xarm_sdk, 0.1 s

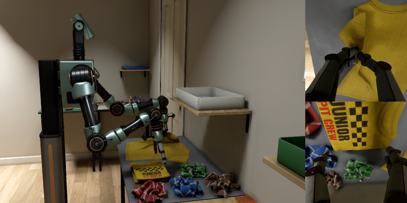R 466 -268 875, 17 1 -99, -1 100 1, 126, tips 0 -75 146, 12 74 147, -12 74 147. L 612 211 848, 10 6 -99, 4 -100 -5, 0, tips 0 8 145, 12 -3 146, -12 -3 146. Base. Camera 141 -1585 1413, 20 96 -18, 98 -21 1
right.set_servo_cartesian([465.7, -268.3, 874.6, 179.5, 9.9, -179.5])
right.set_gripper_position(850)
right.move_thumb(0.0, -74.9, 145.6)
right.move_index(11.5, 73.6, 146.7)
right.move_middle(-11.5, 73.6, 146.7)
left.set_servo_cartesian([611.9, 210.5, 848.1, -176.8, -5.8, 1.9])
left.set_gripper_position(0)
left.move_thumb(0.0, 8.5, 145.2)
left.move_index(11.5, -3.1, 146.5)
left.move_middle(-11.5, -3.3, 145.8)
base.move(0.0, 0.0, 0.0)

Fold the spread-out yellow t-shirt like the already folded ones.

right.set_servo_cartesian([465.6, -268.4, 874.5, 179.5, 9.9, -179.5])
left.set_servo_cartesian([613.1, 189.7, 845.4, -174.7, -5.1, -2.3])
left.move_thumb(0.0, -15.8, 130.8)
left.move_index(11.5, 16.8, 135.3)
left.move_middle(-11.5, 15.0, 135.9)
base.move(0.1, 0.0, 0.0)
